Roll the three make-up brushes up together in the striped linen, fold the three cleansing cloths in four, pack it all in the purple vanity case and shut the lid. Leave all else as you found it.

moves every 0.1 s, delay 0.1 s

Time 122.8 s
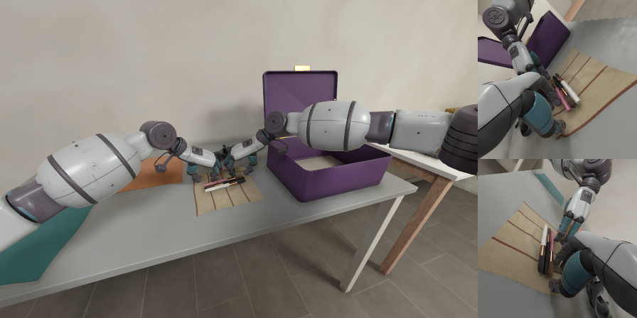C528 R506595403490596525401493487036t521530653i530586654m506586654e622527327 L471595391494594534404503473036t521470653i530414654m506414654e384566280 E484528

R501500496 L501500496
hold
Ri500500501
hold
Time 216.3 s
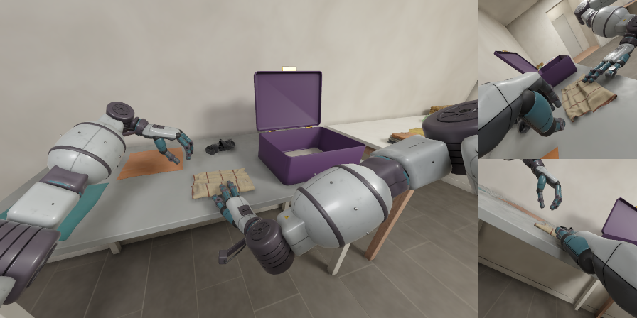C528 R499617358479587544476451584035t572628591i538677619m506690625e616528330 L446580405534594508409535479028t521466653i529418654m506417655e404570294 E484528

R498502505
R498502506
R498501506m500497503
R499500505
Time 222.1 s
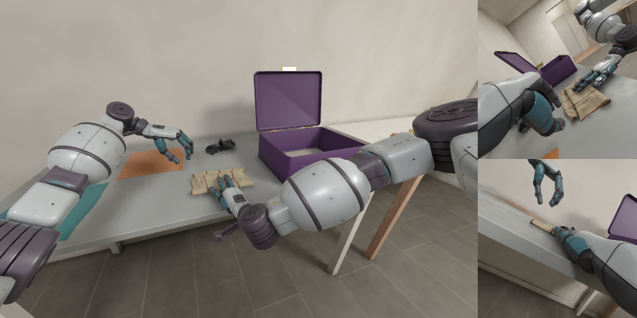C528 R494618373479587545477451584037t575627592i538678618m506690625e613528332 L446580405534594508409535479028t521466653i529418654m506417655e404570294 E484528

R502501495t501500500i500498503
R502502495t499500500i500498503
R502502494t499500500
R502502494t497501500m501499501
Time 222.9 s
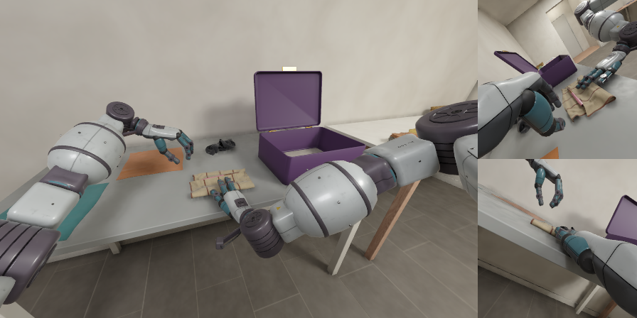C528 R496618368479587545477451584035t573628592i538678619m507690626e614528331 L446580405534594508409535479028t521466653i529418654m506417655e404570294 E484528

R502502494
R502502494
R502502494
R502502495m499500500
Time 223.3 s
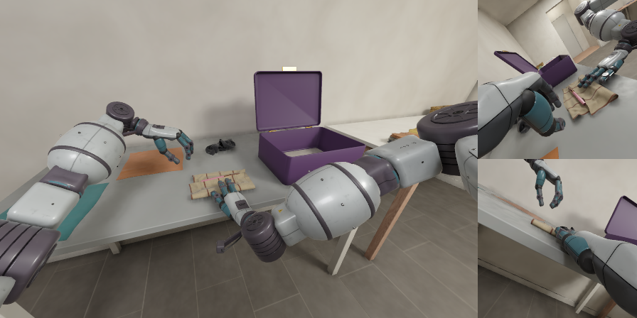C528 R496618365479587545477451584035t573628592i538678619m507689626e615529331 L446580405534594508409535479028t521466653i529418654m506417655e404570294 E484528

Ri500496504
hold
hold
Rm500501500
hold
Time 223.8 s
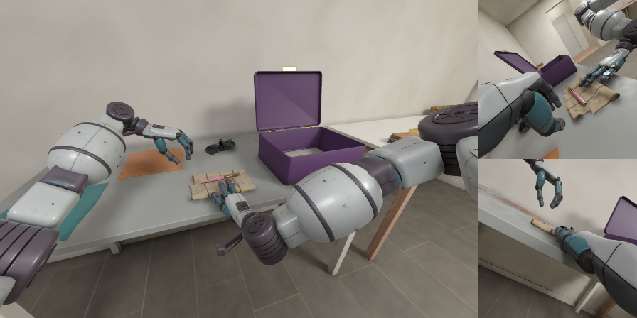C528 R497618364479587545477451584034t573628592i538677620m506689626e615529331 L446580405534594508409535479028t521466653i529418654m506417655e404570294 E484528

hold
R500502499m501500500
R501502497i499498502m500498502
R501502495m500499500
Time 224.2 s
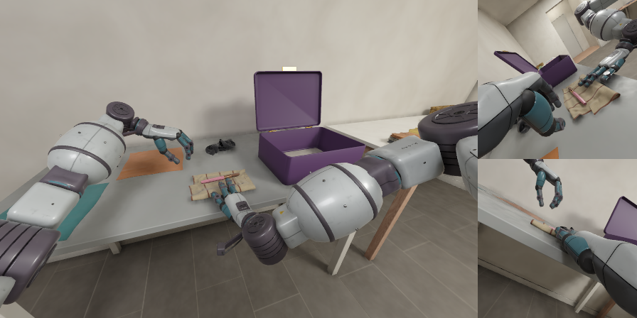C528 R497618364479587545477451584036t573628592i538676620m506692624e615529331 L446580405534594508409535479028t521466653i529418654m506417655e404570294 E484528

R502502494i499499501m500498502
R502503494m500498501
R502503495i500501500m500497502
R502502495i500501499m500498500
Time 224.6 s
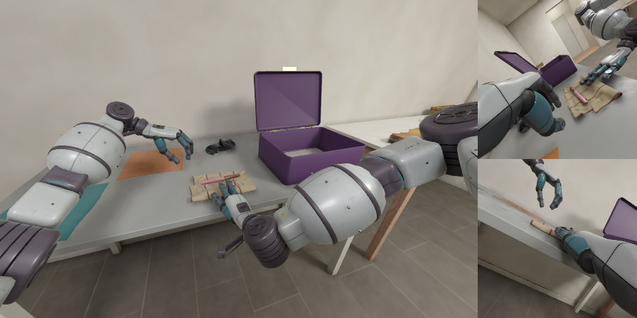C528 R497617362479587545476450584034t573628592i537675621m506691625e616529331 L446580405534594508409535479028t521466653i529418654m506417655e404570294 E484528

R502502495i501501498m500497502
R501502495i501501499m500500497
R501501495m500501499
R501500495
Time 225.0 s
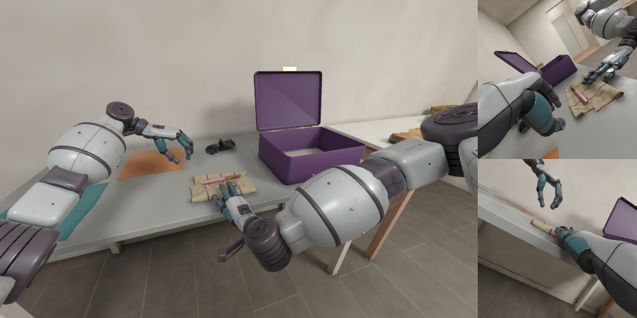C528 R498618360479587545476451584034t573628592i538678619m506688626e616529330 L446580405534594508409535479028t521466653i529418654m506417655e404570294 E484528

R502500495
R502501495i500498502
R501502495
R501501495i499498502
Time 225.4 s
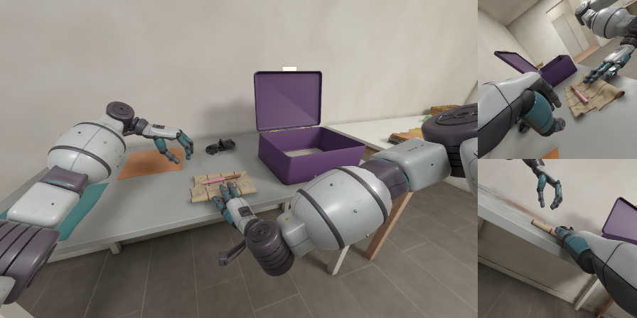C528 R499618358479587544477451584036t573628592i538679618m506689626e617529330 L446580405534594508409535479028t521466653i529418654m506417655e404570294 E484528

R501501495i499497503
R501501495
R501501495
R502501495i500497504
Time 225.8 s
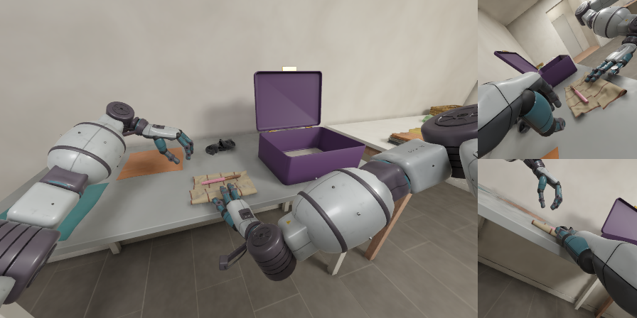C528 R499618356479587545477451584035t573628592i537678618m506689626e617530330 L446580405534594508409535479028t521466653i529418654m506417655e404570294 E484528

R502502495
R501502496i500496504
hold
R500501499i500496505
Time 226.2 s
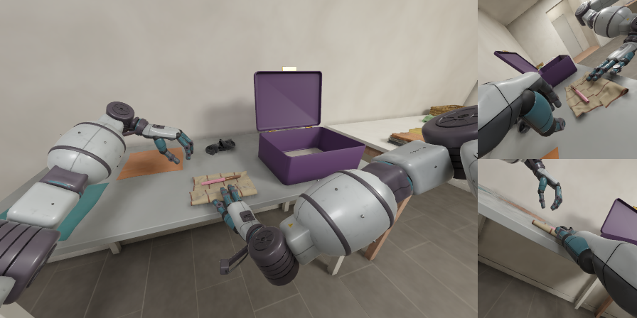C528 R500617354479587545477451584036t573628592i538678618m506690625e617530330 L446580405534594508409535479028t521466653i529418654m506417655e404570294 E484528

Ri500496505
hold
hold
R500500500 L507500500499499502500t500503500i500497500m500497500
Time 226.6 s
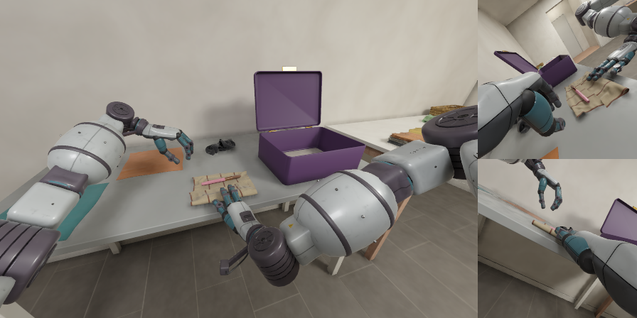C528 R500617354479587545477451584035t573628592i538678619m506690625e617530330 L446580405534594508409535479028t521466653i529418654m506417655e404570294 E484528

R500499500i499495505 L514500500499497504500t500507500i500494500m500494500
R501498500 L522500500499496505500t500510500i500491500m500491500
R501497500 L526501500498495506500t500511500i500489500m500490500
R500498501 L528501500497495507500t500511500i500489500m500489500
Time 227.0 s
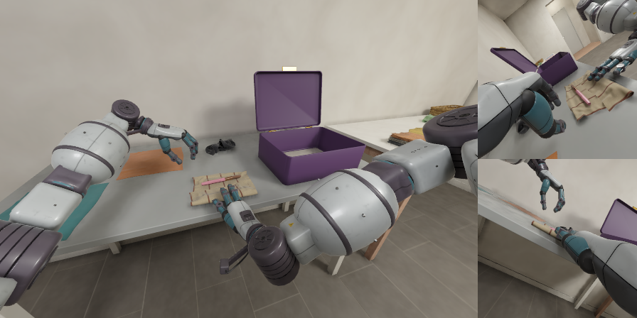C528 R500617354479587545477451584034t573628592i538676620m506689626e618530330 L451580405529595508408530475040t521472653i529412654m506412655e405571294 E484528

R499499502i500498502 L528502499497495507500t500511500i500489500m500489500
R498500504i500499502 L528502499498495507500t500511500i500489500m500489500
R498501506i500500501 L527503498498495507500t500510500i500490500m500490500
R498501507 L528504497498496506500m500494500
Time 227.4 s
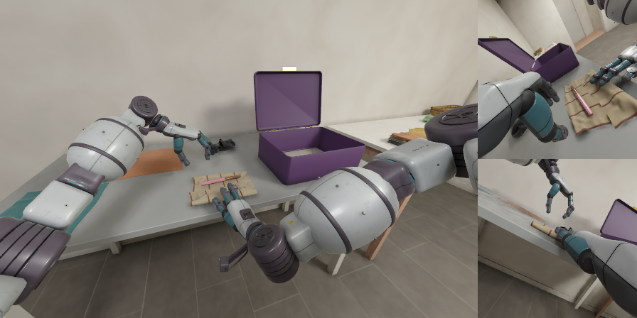C528 R500616354479587544477451584034t573628592i537675622m506689626e617529330 L463581405518598505407519467067t521485653i529398654m506398655e408571295 E484528

R498500507i500501500 L529506497498496505500e506500503
R499500507 L530509496498497505500
R499500507i500501498 L528510495499497505500
R499501505i500501498 L524513495499496505500
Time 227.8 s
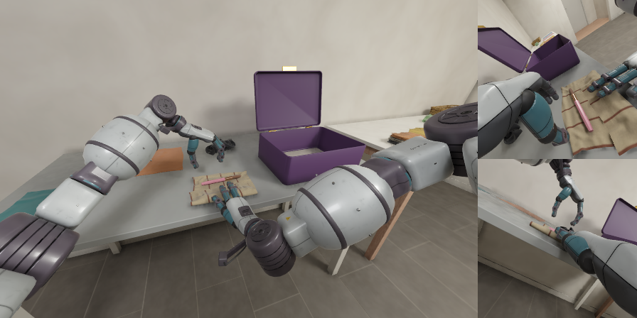C528 R499616357479587544476452584034t573628592i537676622m506689626e617528330 L475583403509600503408510461079t521492653i530392654m506392655e411571297 E484528

L518515496499496505500
R499503501 L511516497499498503500
R500504501 L506517498
R500504501 L503515499
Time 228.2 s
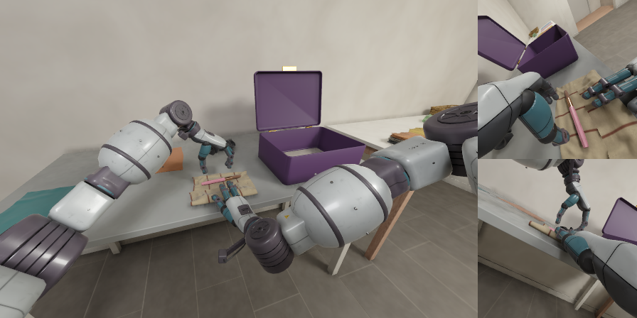C528 R498617358479587544476452584035t573628592i537677620m506689626e617529330 L482589402502600502410503457080t521492653i530392654m506392655e413574297 E484528

R500503500 L501513499
L500507499
R500501500
hold
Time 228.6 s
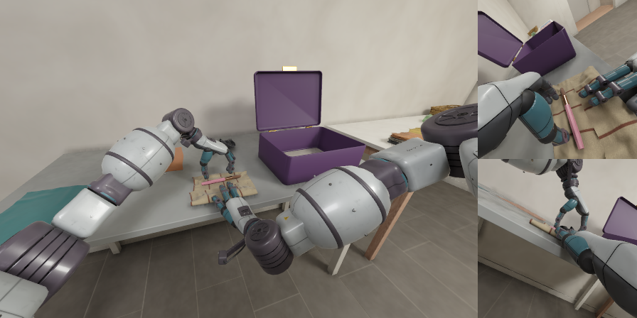C528 R498618359479587544476452584035t573628592i537677619m506689626e616529330 L483594401502600501410503457080t521492653i530392654m506392655e413577296 E484528

hold
hold
L500501500
L500503500
L500504500
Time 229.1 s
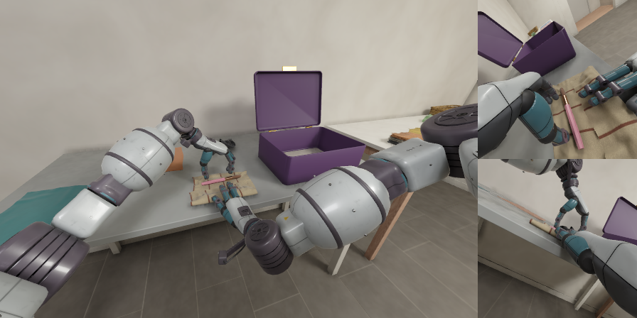C528 R498618359479587544476452584035t573628592i537677619m506689626e616529330 L483595401502600502410503457080t521492653i530392654m506392655e413577296 E484528

L500504500
L500503500
L500503500
L500503500
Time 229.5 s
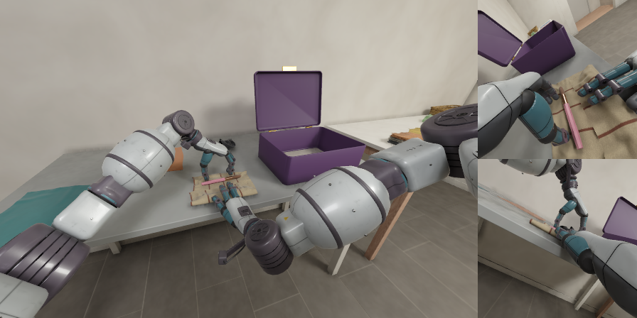C528 R498618359479587544476452584035t573628592i537677619m506689626e616529330 L483596401502600502410503457080t521492653i530392654m506392655e413578296 E484528

L500504500
L500504500
L500504500
Ri500500501
